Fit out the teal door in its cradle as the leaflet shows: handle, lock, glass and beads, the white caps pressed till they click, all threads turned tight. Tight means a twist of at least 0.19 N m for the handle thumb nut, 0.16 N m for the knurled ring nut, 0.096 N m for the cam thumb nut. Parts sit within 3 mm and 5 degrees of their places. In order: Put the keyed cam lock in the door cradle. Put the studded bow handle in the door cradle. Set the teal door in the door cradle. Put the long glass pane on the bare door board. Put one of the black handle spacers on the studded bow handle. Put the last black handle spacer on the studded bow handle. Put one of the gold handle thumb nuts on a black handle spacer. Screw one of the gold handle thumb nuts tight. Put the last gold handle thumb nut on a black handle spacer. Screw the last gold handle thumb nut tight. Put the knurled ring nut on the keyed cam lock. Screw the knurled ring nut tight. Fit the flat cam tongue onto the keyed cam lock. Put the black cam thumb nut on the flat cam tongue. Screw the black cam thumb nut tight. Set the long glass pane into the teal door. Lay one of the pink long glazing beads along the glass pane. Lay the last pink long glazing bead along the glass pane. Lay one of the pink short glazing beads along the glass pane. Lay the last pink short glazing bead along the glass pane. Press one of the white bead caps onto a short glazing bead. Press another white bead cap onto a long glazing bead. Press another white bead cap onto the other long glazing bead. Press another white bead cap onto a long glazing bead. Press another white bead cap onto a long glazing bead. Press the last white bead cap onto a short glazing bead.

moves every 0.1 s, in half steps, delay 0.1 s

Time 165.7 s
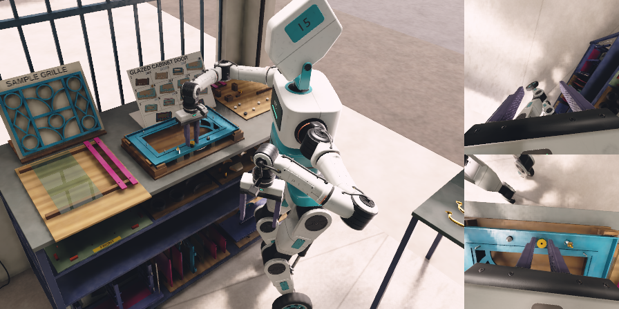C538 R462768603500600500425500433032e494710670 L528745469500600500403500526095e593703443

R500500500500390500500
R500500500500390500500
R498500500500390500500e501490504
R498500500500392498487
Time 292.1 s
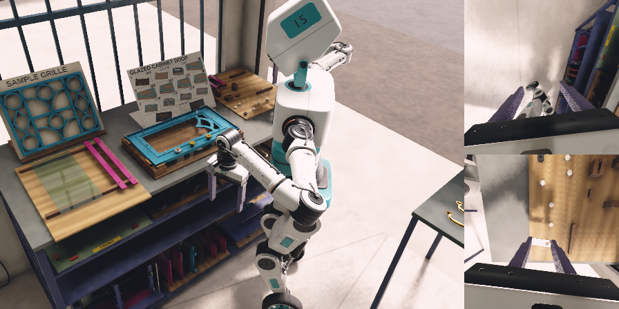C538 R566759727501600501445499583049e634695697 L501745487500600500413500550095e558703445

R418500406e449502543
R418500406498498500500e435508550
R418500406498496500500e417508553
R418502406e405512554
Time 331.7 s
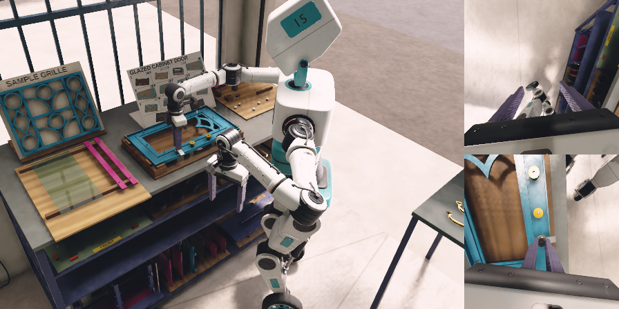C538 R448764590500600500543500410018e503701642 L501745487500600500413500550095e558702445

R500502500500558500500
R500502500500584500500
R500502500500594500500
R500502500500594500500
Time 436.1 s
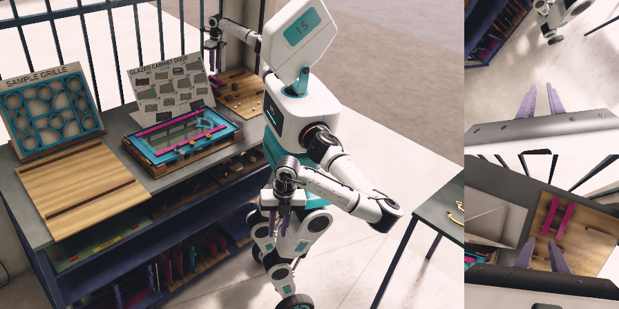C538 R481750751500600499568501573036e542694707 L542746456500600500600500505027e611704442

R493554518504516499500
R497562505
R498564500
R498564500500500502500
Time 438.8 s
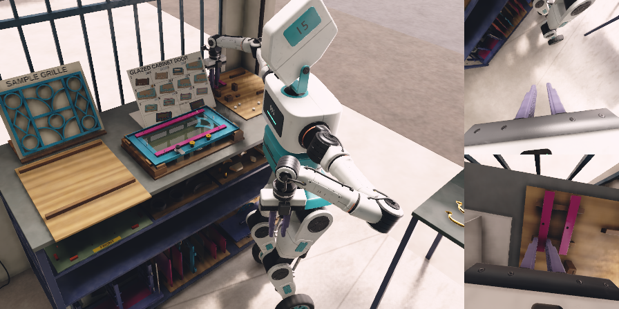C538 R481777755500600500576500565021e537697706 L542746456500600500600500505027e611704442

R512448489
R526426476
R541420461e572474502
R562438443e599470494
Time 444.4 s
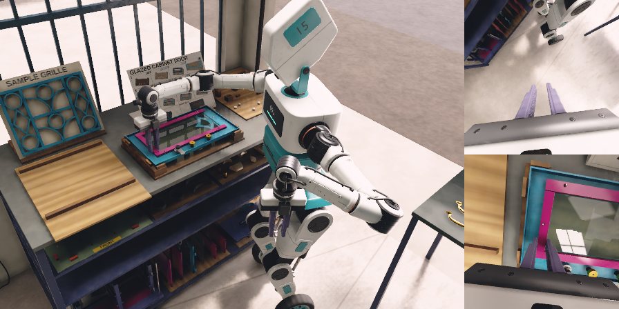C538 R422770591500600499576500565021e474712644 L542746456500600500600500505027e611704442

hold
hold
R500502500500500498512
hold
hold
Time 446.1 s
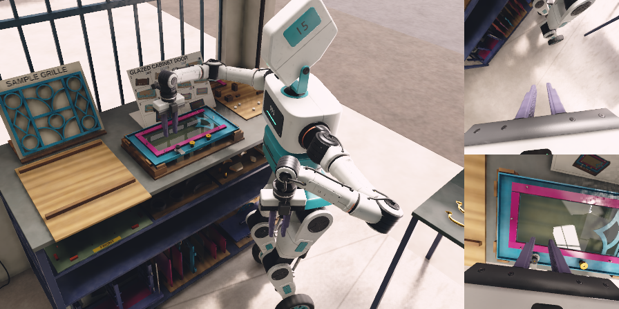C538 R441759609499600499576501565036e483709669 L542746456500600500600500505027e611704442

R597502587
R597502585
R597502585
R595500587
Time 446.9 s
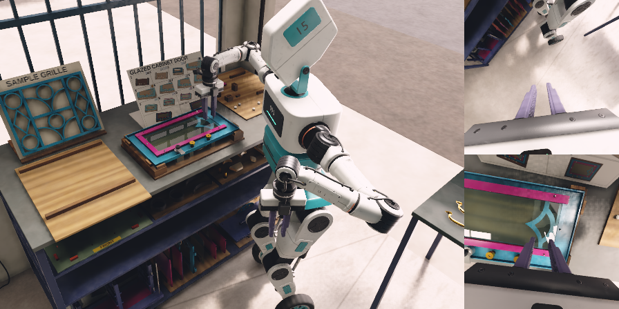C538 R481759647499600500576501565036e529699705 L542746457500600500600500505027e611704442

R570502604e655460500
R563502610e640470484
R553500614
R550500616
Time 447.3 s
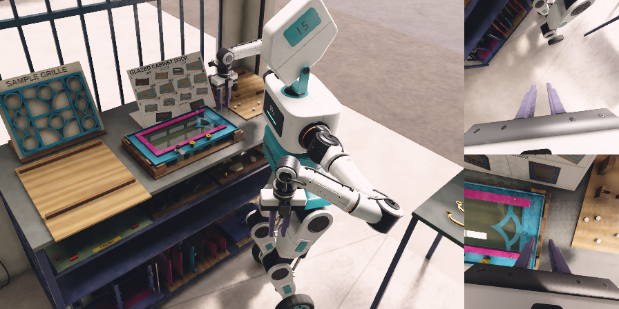C538 R497759670500600499576501565036e563690705 L542746456500600500600500505027e611704442

R548500617
R546500617e564498473
R546498619e551506478
R540500620502500500500e530506486
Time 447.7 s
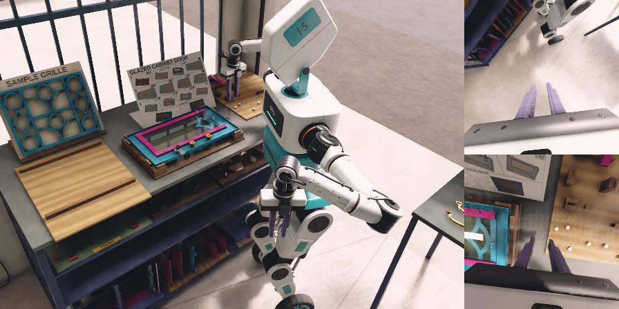C538 R507759695500600499576501565036e582688699 L542746456500600500600500505027e611704442

R529500623e509502496
R509500625e480506512
R486500625
R465502621
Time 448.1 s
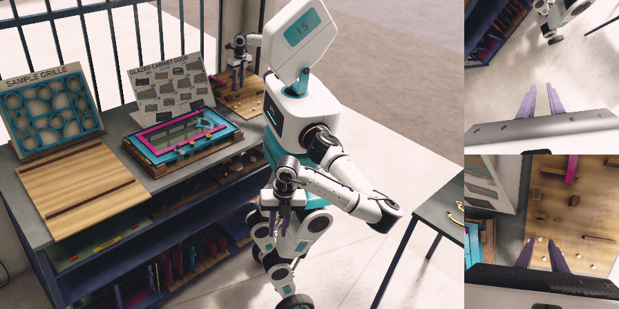C538 R514759722500600499576501565036e585690698 L542746456500600500600500505027e611704442

R446500615
R436504607
R433512601
R436524590504500501500
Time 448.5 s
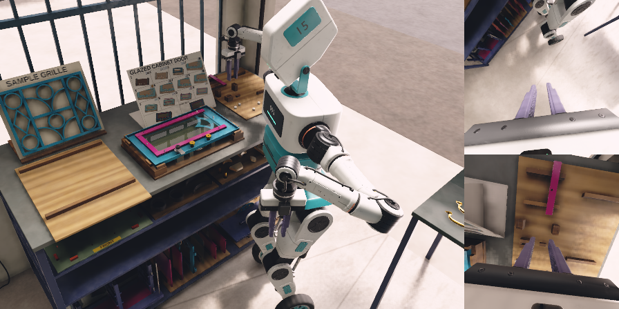C538 R504759747500600498576501565036e566691705 L542746456500600500600500505027e611704442

R447548572
R462560553
R473554530
R484538513
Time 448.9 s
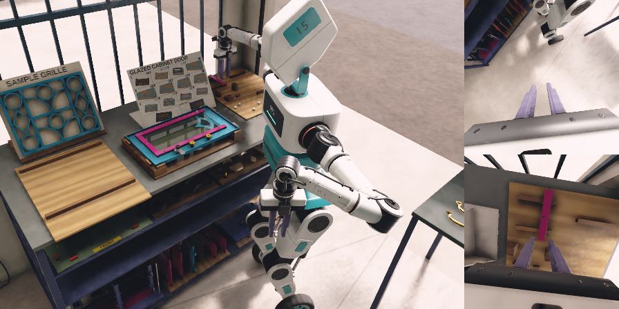C538 R494768763500600498576501565036e543697707 L542746457500600500600500505027e611704442

R491518504
hold
hold
hold
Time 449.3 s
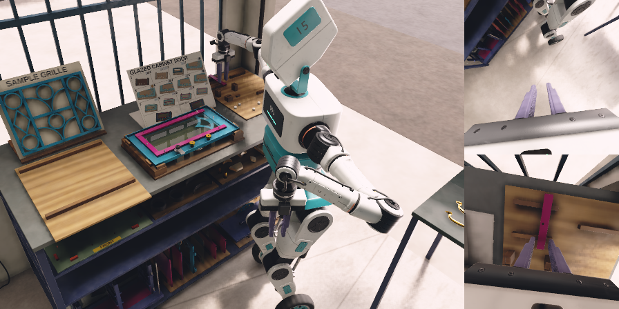C538 R492773765500600500576501565036e539699707 L542746456500600500600500505027e611704442

hold
R500512500
R502522498
R502520498
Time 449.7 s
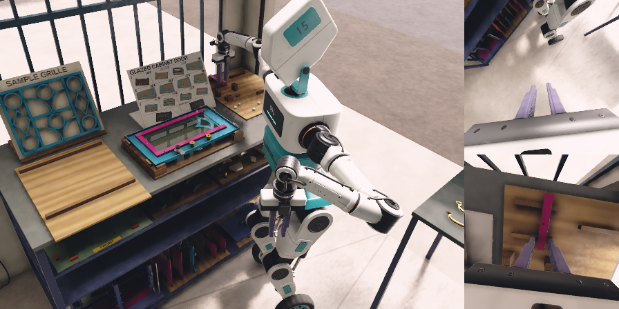C538 R492775765500600500576500565036e539699707 L542746456500600500600500505027e611704442

R502514498
R500508500
hold
hold
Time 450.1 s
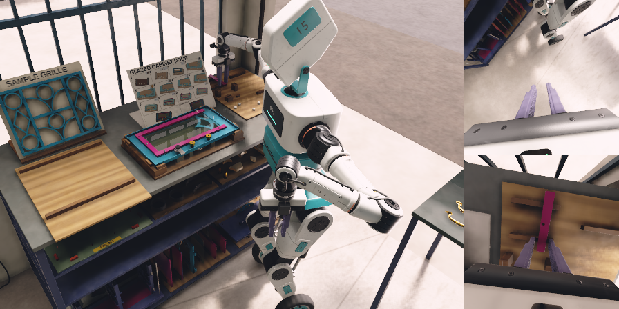C538 R492778764500600500576500565036e540699707 L542746456500600500600500505027e611704442

R500500500500500500464
hold
hold
hold
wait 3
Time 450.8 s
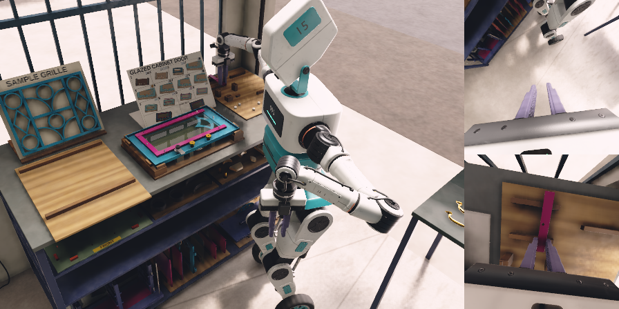C538 R492778764500600500576500565021e539699707 L542746456500600500600500505027e611704442

hold
R503480495500494500500
R506456491500484500500
R513440483500470500500
R517436474500458500500
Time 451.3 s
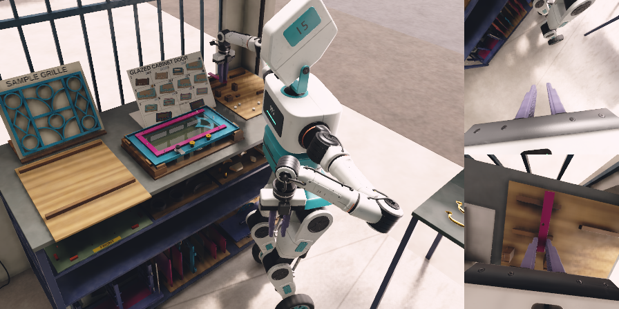C538 R493771763500600500570500571021e542698707 L542746456500600500600500505027e611704442

R524442465500450500500
R528452456500446500500
R536470446498446498500e570490492
R542486436498446498500
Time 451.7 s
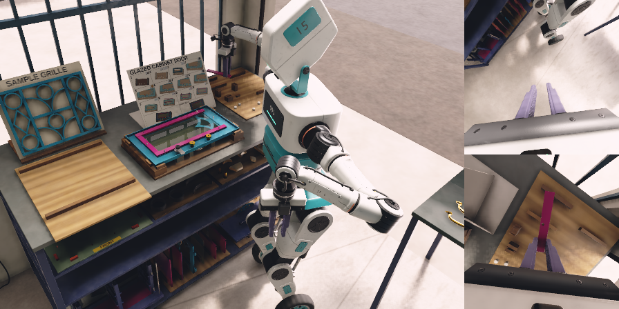C538 R499759755500600501538499592021e555693707 L542746456500600500600500505027e611704442

R545498432498446500500
R547502429498446500500
R547502427496446499500
R547502427496446499500
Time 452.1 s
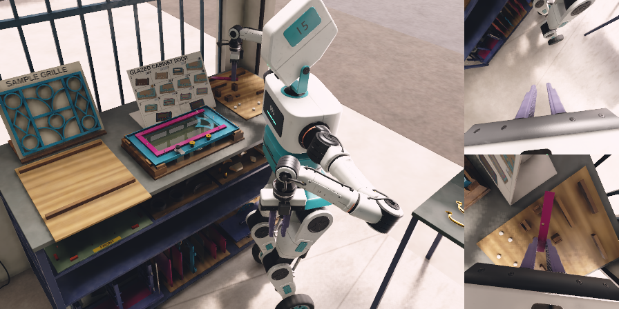C538 R509759740500600502498498600021e573691703 L542746456500600500600500505027e611704442

R543502430498446500500
R539502429498446500500
R529500431496446499500e544510477
R517500433496446499500
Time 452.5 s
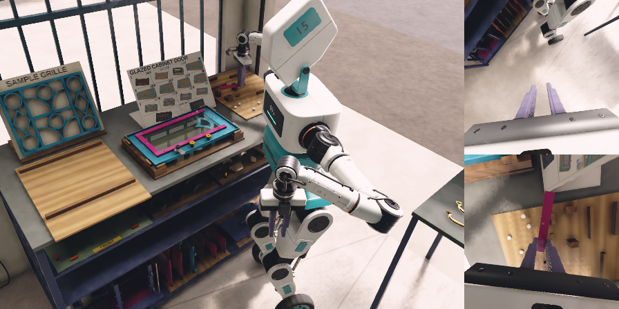C538 R518759725500600501458499591021e587691697 L542746456500600500600500505027e611704442

R501502434498444500500
R485502436498446500500
R469500437498446498500
R457500439498446498500
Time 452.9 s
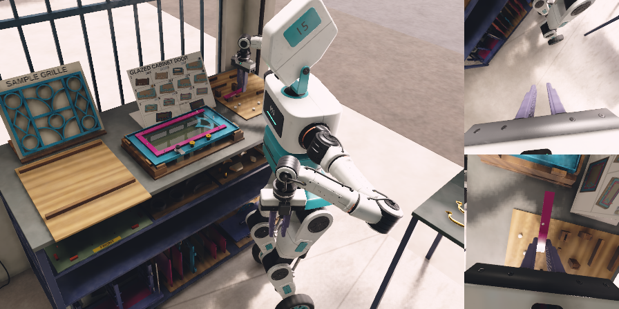C538 R517759711500600501425500566021e591692694 L542746456500600500600500505027e611704442

R448500443498446500500e458508525
R442500442498446502500e448510527
R440500443500446502500e442508528
R440500443500446500500e432506528
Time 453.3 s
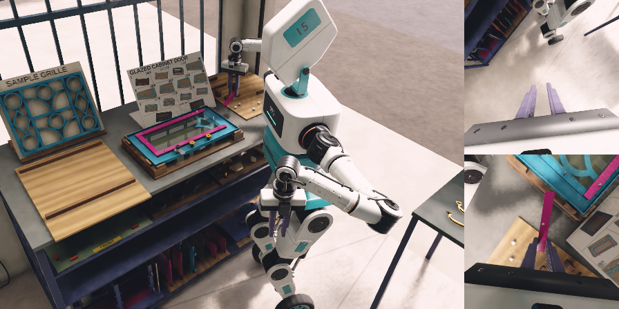C538 R506759698500600500405500530021e582693699 L542746457500600500600500505027e611705442

R438500443498446500500e430508526
R440500443498446500500e423510522
R438500443500446502500e422506518
R440500443500446500500e417510515
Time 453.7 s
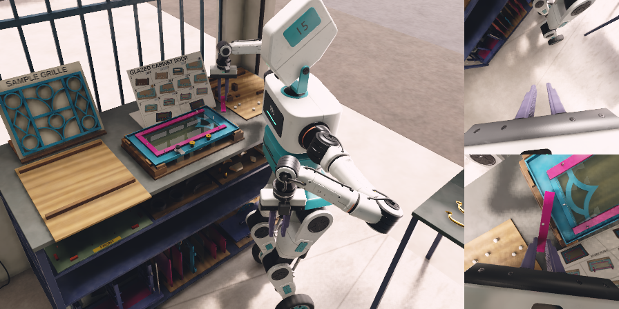C538 R492759685500600500401500488021e566695705 L542746457500600500600500505027e611704442

R440500443498448500500e414514509
R440502445498448500500
R447508451500452502500
R458516462500458502500
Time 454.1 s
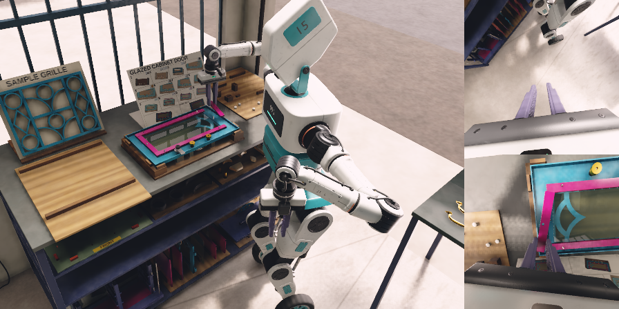C538 R479759673501600500413501450021e548697707 L542746457500600500600500505027e611704442

R475526475498472500500
R487532488498486500500
R497522496500494502500
hold
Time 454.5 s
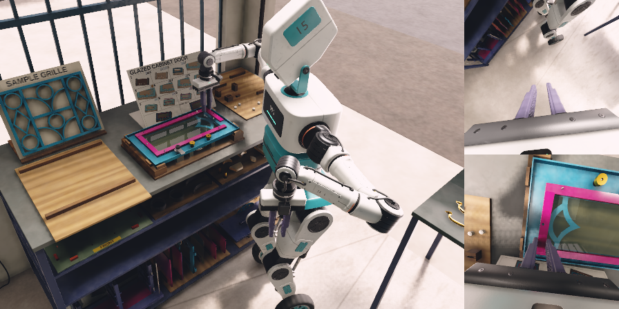C538 R474765668501600500424500435021e539698707 L542746457500600500600500505027e611704442

R500500500
hold
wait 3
R500502500
R500504500
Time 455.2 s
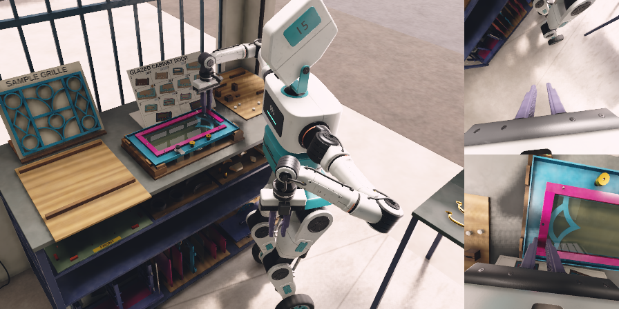C538 R474765668500600500424500435021e539698707 L542746456500600500600500505027e611704442

R502506500
R502506500498500498500
R502506500
R500506500500500500500
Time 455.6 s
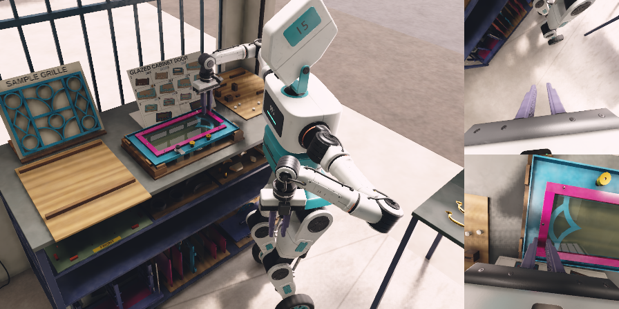C538 R475766668500600500424500435021e539698707 L542746456500600500600500505027e611704442

R500508500
R500508500
R500508500
R500508500
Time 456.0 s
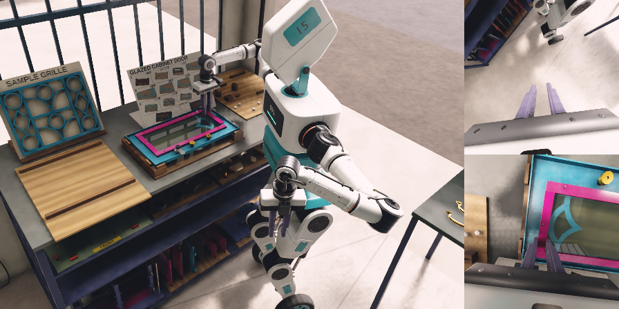C538 R475768668500600500424500435021e539698707 L542746456500600500600500505027e611704442

R500510500
R500510500
R500506500
hold
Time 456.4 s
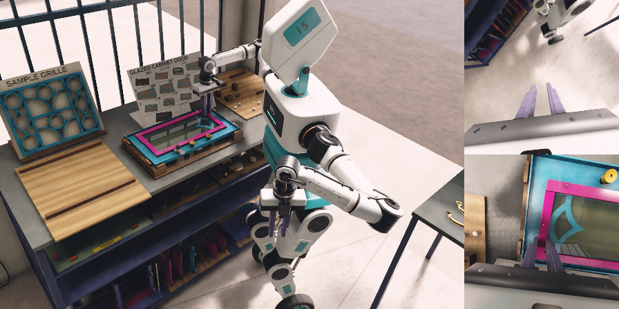C538 R475770668500600500424500435021e539698707 L542746456500600500600500505027e611704442

hold
R500502500500500500512
hold
hold
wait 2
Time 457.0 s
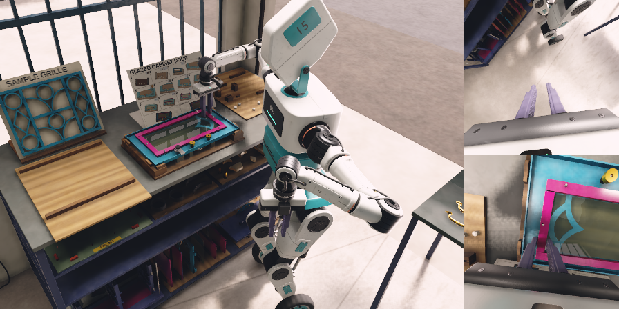C538 R475770668500600500424500435033e539698707 L542746456500600500600500505027e611704442

hold
R502488502500506500496
R505470505500516500500
R511454512500532500500
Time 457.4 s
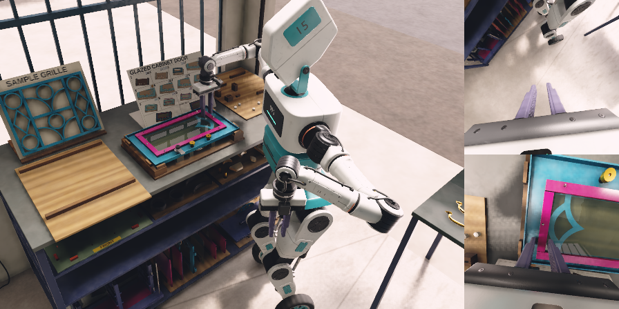C538 R475769668500600500422500438033e539698707 L542746456500600500600500505027e611704442

R520448520500554500500
R533460532500572498500e545496503
R546478546500580498500e564496502
R554492555500584498500e575490497
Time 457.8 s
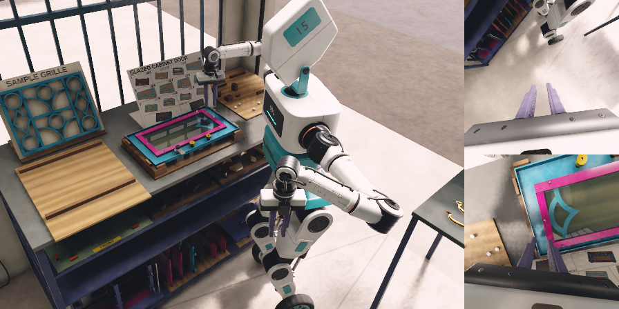C538 R480759674500600500403500477029e546697707 L542746456500600500600500505027e611704442

R559498560500586500500e582488492
R561500559500584500500e579490486
R558500558500584498500e578488484
R556506558502584498500e572488482
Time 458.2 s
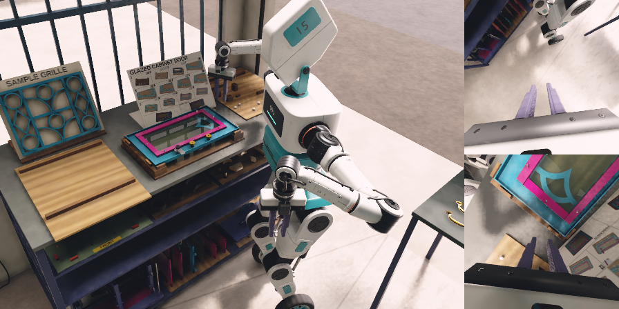C538 R493759687500600499408500540029e564695706 L542746456500600500600500505027e611704442

R554512556502584498500e561488480
R551526551500584498500e553492479
R546540544500584500500e547498480
R538548537502580500500e538500484
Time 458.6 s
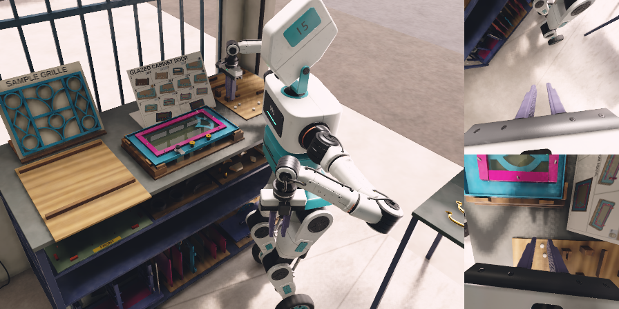C538 R505763699500600499451501587029e578692701 L542746456500600500600500505027e611704442

R531550533502570500500
R523546524502552500500
R513540514500530500500
R505528505500514500500
